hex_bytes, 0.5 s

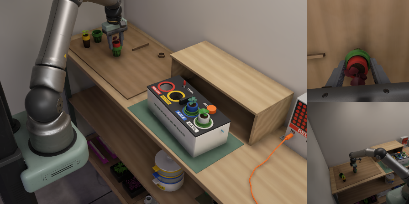R -175 854 1484, 0 100 0, -80 0 -59, 48. Base. Camera 921, 0 63 78, 100 0 0

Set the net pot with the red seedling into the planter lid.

B5D85C52B800800800962800800800
